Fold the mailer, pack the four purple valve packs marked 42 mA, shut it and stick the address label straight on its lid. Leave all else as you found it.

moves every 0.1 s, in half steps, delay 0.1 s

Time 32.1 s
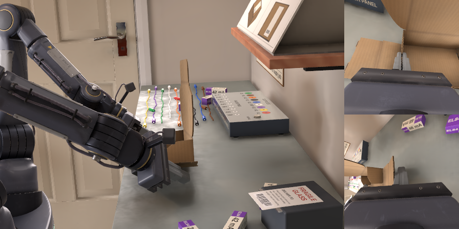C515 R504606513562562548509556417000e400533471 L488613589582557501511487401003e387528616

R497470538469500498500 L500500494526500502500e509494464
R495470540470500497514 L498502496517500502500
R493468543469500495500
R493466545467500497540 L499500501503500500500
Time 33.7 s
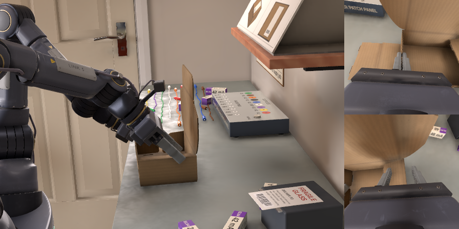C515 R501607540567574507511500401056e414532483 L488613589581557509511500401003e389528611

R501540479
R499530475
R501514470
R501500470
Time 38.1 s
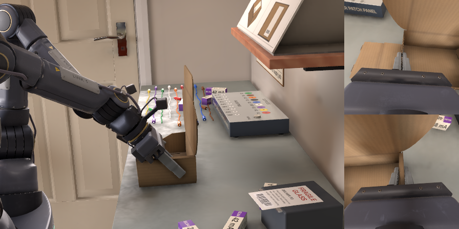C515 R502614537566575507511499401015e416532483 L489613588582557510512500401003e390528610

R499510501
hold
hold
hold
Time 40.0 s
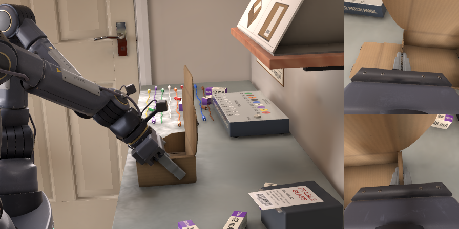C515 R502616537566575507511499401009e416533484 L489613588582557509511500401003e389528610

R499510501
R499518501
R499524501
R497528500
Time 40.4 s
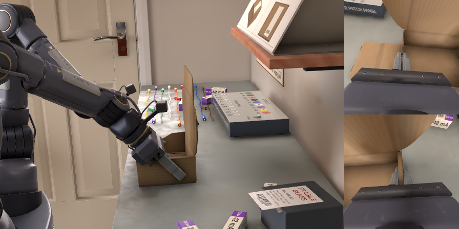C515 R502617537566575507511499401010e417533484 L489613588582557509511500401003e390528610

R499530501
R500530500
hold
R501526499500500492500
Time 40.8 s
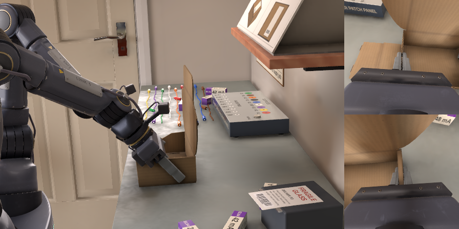C515 R501617537564577507511499401010e418533484 L489613588582557509511500401003e390528610

hold
hold
hold
R500506500500500492510 L500500500500500500526
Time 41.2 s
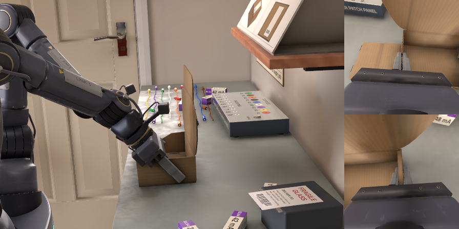C515 R501617537564577507511499401009e418533484 L489614588582557509511500401003e389528610

R501490501500500492495
R501486501501500490495
R503486503501500490495
R500492500501500493487
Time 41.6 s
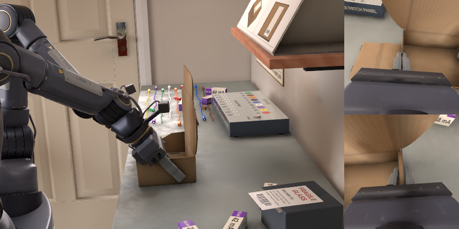C515 R501616537565576506511499401009e417533484 L489614588582557509511500401022e389528610

R500496500 L496492499
L473462496
R499502499 L452436498500500503472
R499502499499500499500 L459442511499500516500
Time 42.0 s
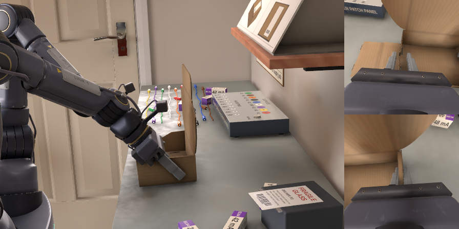C515 R501616537566575507511500401009e416532484 L484607588581557509511500401029e382529618

L481462523498498531500
L498474534494500541500
L507480551486502544500
L517486569474504542500
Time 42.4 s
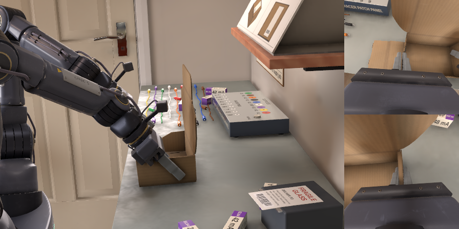C515 R501616537565575507511499401009e416533484 L482601594566574507512499401000e379530625

L523490586461506526500
L525494593454504511500
L521502583455498493500
L519514565457494481500
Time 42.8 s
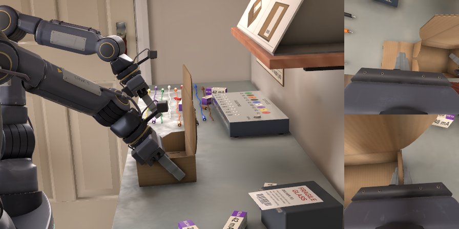C515 R501616537565575507511499401009e416533484 L487599612554583483511472405000e379531627

L516520559458492477500
R500500497508500497500 L516522559458490477500
R501498496518500498500 L516518556460490478500e538504509
R501498493524500501500 L511522541473492482500
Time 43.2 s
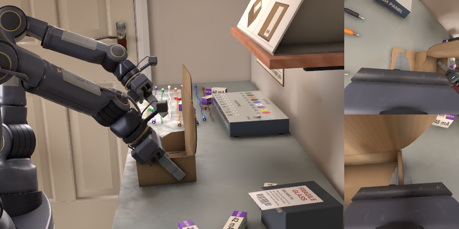C515 R501616537566575510511503401009e415532482 L490603625567565464511443418000e384531628

R500500494526500502500 L505526515487496490500
R500500494524500501500 L502524480
R498498496520500499500 L502518455
L504506443
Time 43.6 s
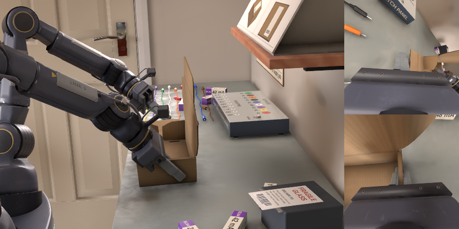C515 R502616536564574522511520403009e413532479 L492609626572557460509435424000e388532629

L504498440
R500500500489500497500 L503488450513500501500
R500500503473500496500 L500476462526502502500
R499500504469500495500 L500468465531502502500
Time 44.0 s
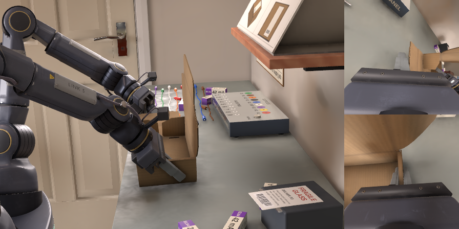C515 R502616536564574520511517402009e414532481 L493608615571560463509441420000e384531628

R499500504473500494500 L503470462533500503500
R500500503480500495500 L505468457533500503514e490494482
L506464453534498502500e497492475
R500500500496500496500 L504462449535500503540
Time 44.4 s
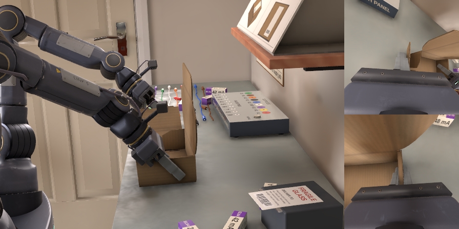C515 R501616537565575507511500401009e416532484 L494602607569569478510461409000e381530625

L504460452535500503500
L503462462533498503540
L502470463530498501532
L500484465527500501500
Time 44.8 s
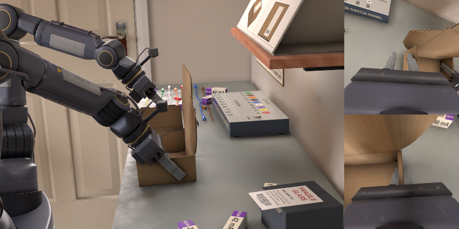C515 R501616537566575507511499401009e416532484 L495593597567574498511487401053e383528617

L502504460520500502500
L502522458516500501500
L500540462510500501500
L499550469
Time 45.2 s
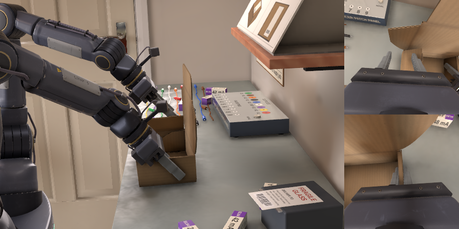C515 R501616537565575507511499401009e416532484 L496596590567574508512500401056e387527607

L499556480
L497556492
L497554503
L496548513
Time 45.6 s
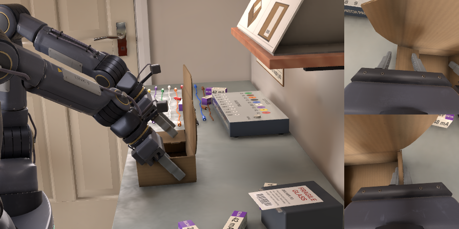C515 R501616537565576506511499401009e417532484 L496607586567574508512500401057e391527600

L495538520
L494528524
L494514527
L496498527500500500490
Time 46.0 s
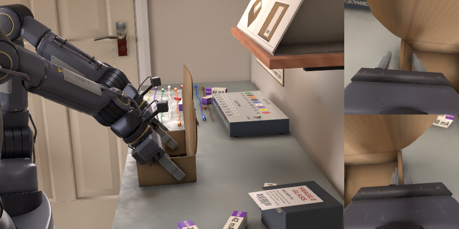C515 R501616537565576506511499401009e417532484 L496614590567574508511500401057e392528599

L498486528
L497482530501500501475
L498486523
L498494514503496500479
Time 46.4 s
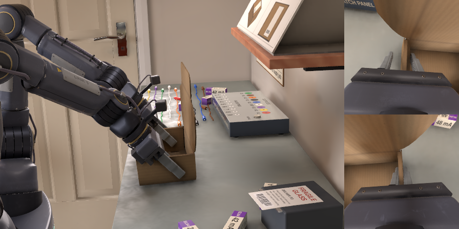C515 R501615540567574509512502401009e416532484 L495612593567574505509499400035e391527605

L500500500
L500504497503498500491
L500504494
L500506494
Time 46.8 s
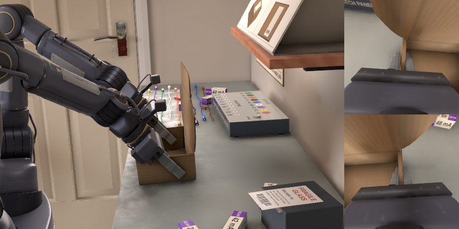C515 R501616539566574508512500401009e416532484 L495613591566574507510500401015e391527601

L500508492
L501510490
L500510492
L500510494500500500487
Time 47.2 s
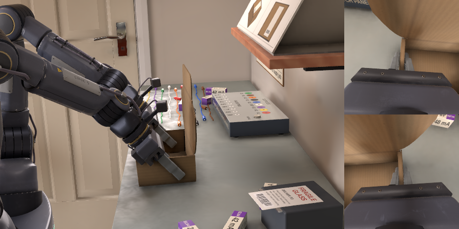C515 R501616537566575507511499401009e417532484 L496615589566574507511500401014e393528598

hold
hold
hold
hold
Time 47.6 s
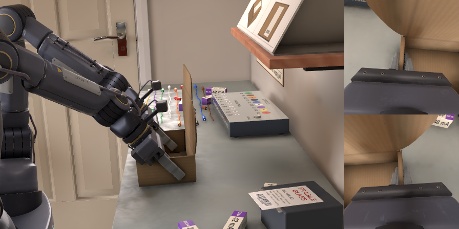C515 R501616537566575506511499401009e417532484 L496616589566575507511500401009e393528598

hold
hold
hold
L499504499501498499509
L499508499
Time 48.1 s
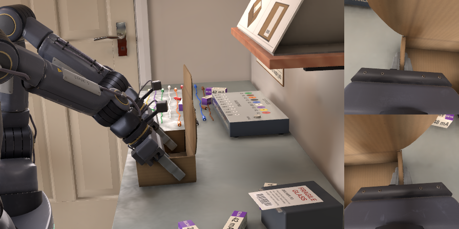C515 R501616537565575506511499401009e417532484 L496616589566575507511500401009e394528597

L499516499
L499522499
L500528500
L500530500500500497500
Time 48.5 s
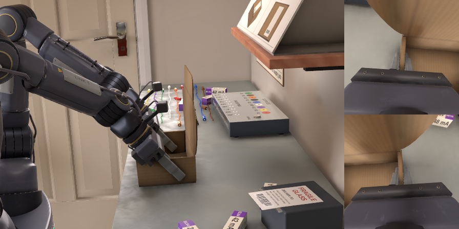C515 R501616537565575506510499401009e417532484 L496617589565576507511500401010e395528598

hold
hold
hold
hold
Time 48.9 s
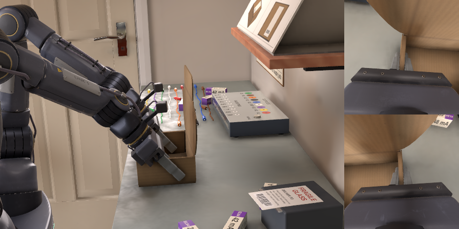C515 R501616537566575506510499401009e417532484 L495617589564577507511500401010e395528599

L501524501
L501522501501498493518
L501508501
R501498501500498497519 L501494501
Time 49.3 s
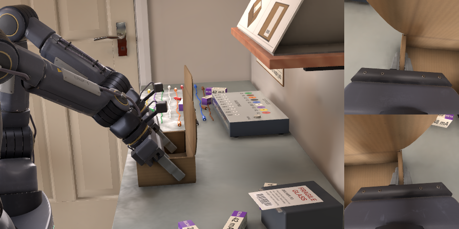C515 R501616537566575506510499401009e417532484 L495617589563577507511500401011e395528599

L503490500501500490500
hold
hold
hold
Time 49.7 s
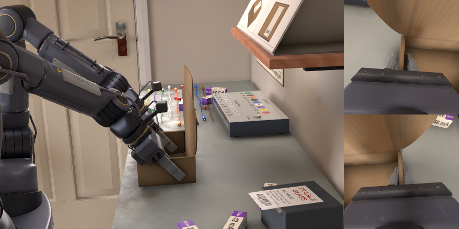C515 R501616537566575507511499401028e417532484 L496616589566575507511500401028e394528597

hold
R499496499 L499496501
R490486499 L492486500
R482468499500500500500 L482468499500500500500
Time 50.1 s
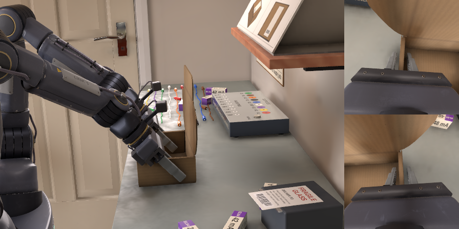C515 R501615537566575506511499401028e415532484 L495615589566575507511500401028e393528598

R467446497500500506500 L466444498500500506500e457494548
R453428491499500513532 L452426501499500513532e449496571
R437422479496502527500 L435422510496498527500
R424426467494500541500 L419426522495498540500
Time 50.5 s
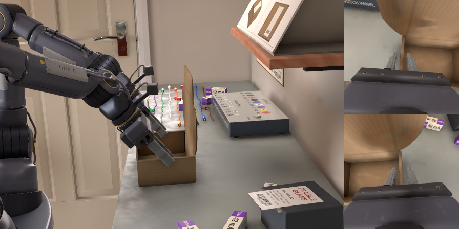C515 R492602534559581505510499401032e405531478 L486602590558581507511500401028e383527611

R418442450494500552500 L406442541494500552500
R419460440496500557500 L404460555493500557500
R436474448497498547500 L422474550494500547500
R455482463497498533500 L444482535498500534500
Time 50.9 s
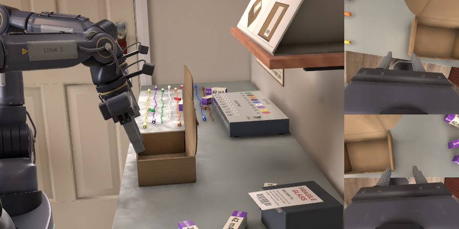C515 R475591522524597502512499401060e399531474 L466591600523597502511499401060e378529624

R475490477498500520500 L468492519501500520500
R487496488499502510500 L486496509500498508500
hold
L499500501
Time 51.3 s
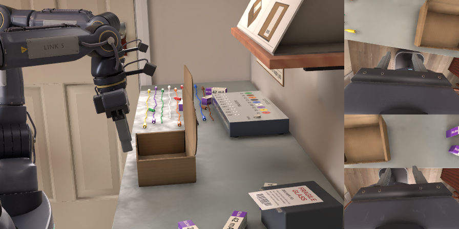C515 R473591520517599501512499401060e399531474 L463591601517598502512500401060e378530624

L499500501
hold
B501501499
B505508495
B513521489
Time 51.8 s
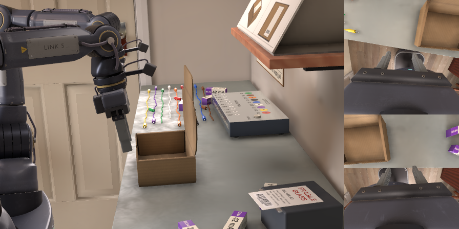C515 R473591520517599501511499401060e399531475 L464591602517598502512500401060e379530625

B522533482
B528541477
B527540478
B522534481
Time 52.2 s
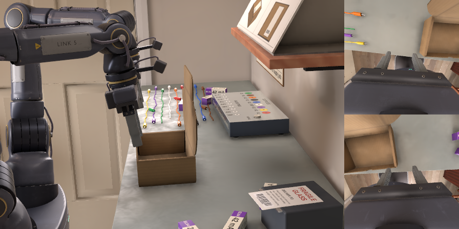C515 R480591532517599500505499400060e403531490 L476591614517598501506500400060e392530641

B514521488
hold
hold
R497500494500500500500
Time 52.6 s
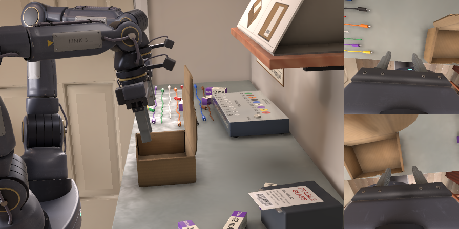C515 R482591534517599500503499400060e405531495 L480591616517598501504500400060e397530646

hold
R500500503
hold
hold
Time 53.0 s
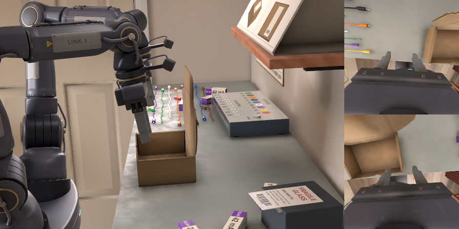C515 R482591535517599499503499400060e405531495 L480591617517598501504500400060e397530646

hold
R505502486503494497500 L508502527501494499500
R516506468504486493500 L521506556501488496500
R530510443507476490500 L535508588501484496500
R540514423511466486500 L544510611503480494500
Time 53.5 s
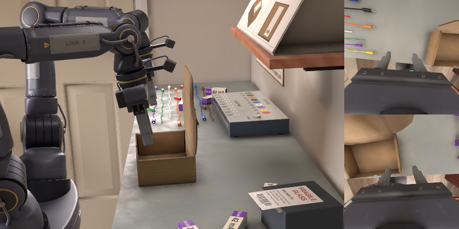C515 R485592530520598503510501401060e402531494 L483592624519598502509500400060e398530646

R546516411514462483500 L550512625504476493500
R547518410512460481500 L550514630503474491500
R546516411511460483500 L549514629503474491500
R546516411511458483500 L550512627504476493500
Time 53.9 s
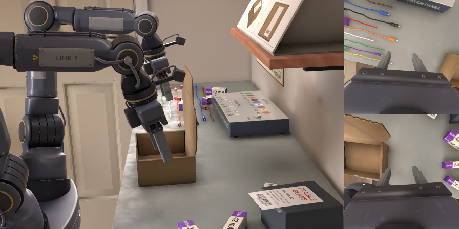C515 R496596509529593521541508409060e402532494 L495595655523597508529501404060e404529642

R546518411511460483500 L550512625504476493500e577504463
R544518413511460483500 L550512625504476493500
R542516413512460481500 L548512623503476491500
R543516408512458481500 L550514630503474491500
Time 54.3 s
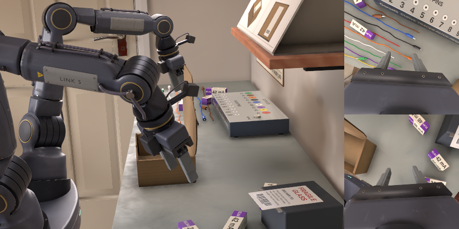C515 R505599493531588536564509423060e415534491 L504598678525596514543502410060e421531637

R544516410512458481500 L552514632504474493500
R542516415511460483500 L550512627504476493500
R542514415511462483500 L548512623503476491500
R540514417511464483500 L545512618503478491500
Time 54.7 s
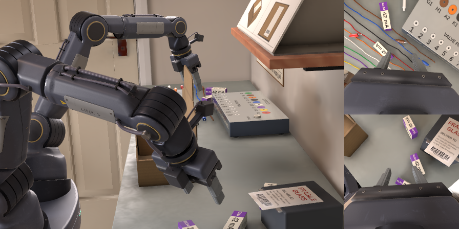C515 R515603474528580553584505447060e435546481 L514601706526594521559502420060e441543645

R528512436508472486500 L538510597503482494500
R515506461504482490500 L526506566503486494500
R507500481503490494500 L514502538
R504500493 L506500517
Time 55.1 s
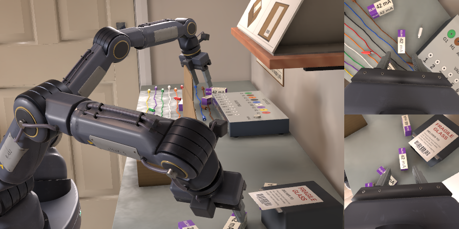C515 R521605462524575562593500463060e445560473 L521603724527593526569500428060e450554655

hold
hold
hold
hold
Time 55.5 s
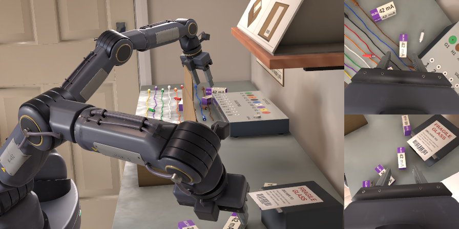C515 R521605461524574562593500464060e445561473 L522603725527593526569500428060e450555655

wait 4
L499498499500498500500
hold
hold
hold
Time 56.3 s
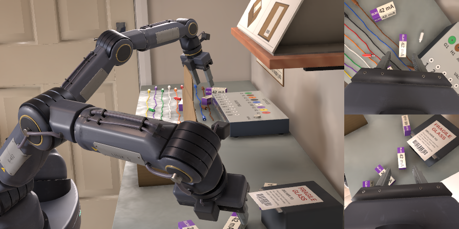C515 R521605461524574562593500464060e445561473 L522603725527593526570500428060e450555655

R506514517500498500497 L509522508500496500497
R512532534500498500496 L520544514500494500496
R518546545500498500500 L526560516500494500500
R518550545499498499500 L523560519499494499500
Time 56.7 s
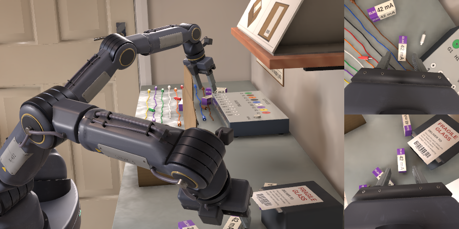C515 R524611467523574563594500465058e446560474 L526610727526593527572500431056e454560657

R512540536 L516550515499496499497
R506524525500500500497 L509534511
R502510510 L503514503501500499497
R500504503500500500497
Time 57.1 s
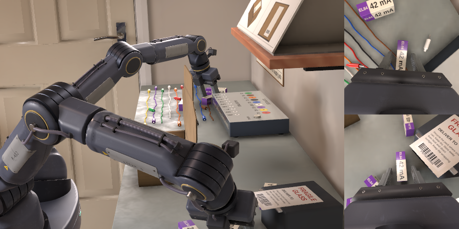C515 R526618472523575563594500465053e447559476 L528619730526593527573500432050e457565659

L499498499500500500497
R497498500500500500497
L499500501500500500497
R499498499500500500497
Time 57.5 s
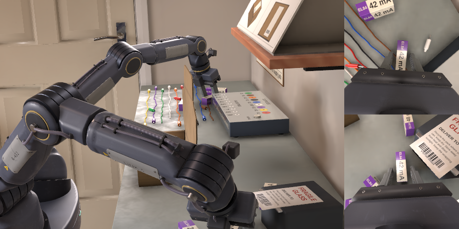C515 R526618473523575563594500466047e447559476 L528619730525593527573500432044e457565659

L497498500500500500497
R499498501501500499497
L499498499500500500497
R497498500500500500497
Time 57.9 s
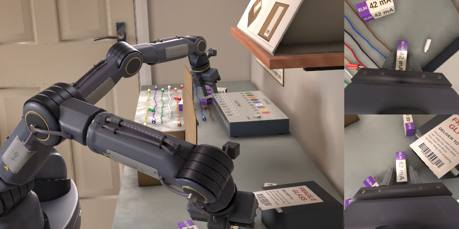C515 R526618473523574563594500466041e447559475 L528619730525593527573500432038e457565659

L497498500500500500497
R499498499500500500497 L497498500
L497498500500500500497
R499498501500500500497
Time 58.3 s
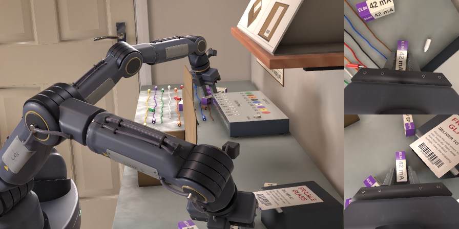C515 R526618472523574563594500466035e447559475 L528619730525593527573500432032e457565659

L499500501500500500497
R499498501499500499497
L499498499501500499497
R497500500500500500497
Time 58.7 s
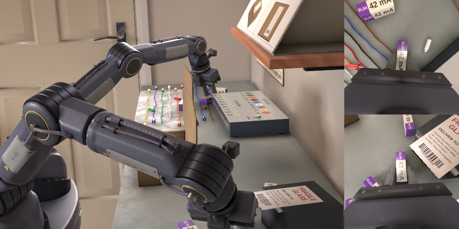C515 R526618473523575562594500466029e446559476 L528619730525593528573500432026e457565659

L499498499500500500497
R499500499500500500497
hold
L497498500
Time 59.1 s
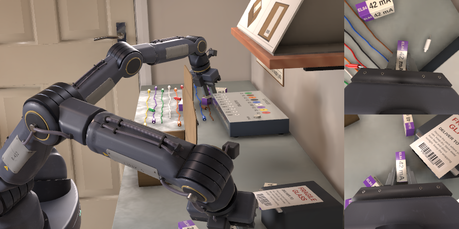C515 R526618472523574563594500466025e447559476 L528619730525593528573500432025e457565659

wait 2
R497490503 L493484496
R494482506499502501500 L483468486
R485474516497510503500 L459452464e472440457
R475470532495520509500 L436442442e449410435
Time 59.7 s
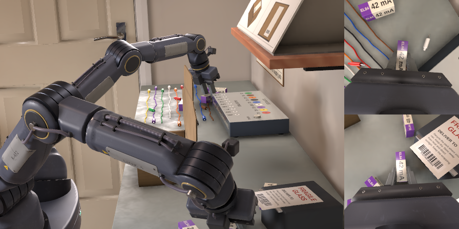C515 R525615474524575561593501463025e444556477 L525613726525593528573500432025e454558655

R460466551492530512500 L417434424e422398428
R449466562488538516500 L409434419e405404435
R445468567486540517500 L410438420e397420446
R444468568488540519500 L412438422e386432458
